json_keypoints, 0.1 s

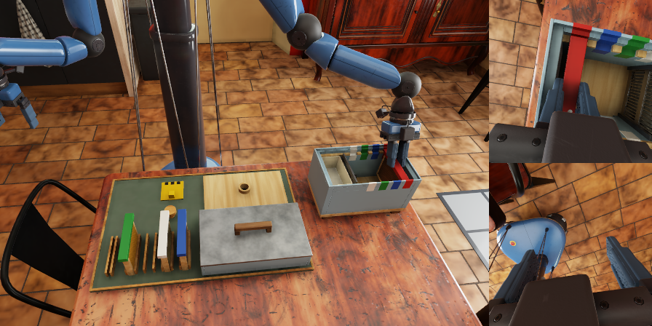R 364 -376 202, 0 0 -100, 0 -100 0, 94. L 358 762 146, 42 8 -90, 20 -98 0, 21. Base. Camera 1110 353 843, -71 -4 -70, -8 100 2
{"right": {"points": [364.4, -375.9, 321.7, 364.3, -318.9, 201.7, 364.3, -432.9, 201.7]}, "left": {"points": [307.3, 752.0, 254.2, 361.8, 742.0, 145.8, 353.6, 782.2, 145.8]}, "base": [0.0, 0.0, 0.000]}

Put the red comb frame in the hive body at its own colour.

{"right": {"points": [364.5, -375.8, 321.7, 364.4, -318.8, 201.7, 364.4, -432.8, 201.8]}, "left": {"points": [307.5, 751.6, 258.9, 363.5, 734.0, 150.6, 352.4, 789.0, 150.4]}, "base": [-0.1, -0.1, 0.000]}
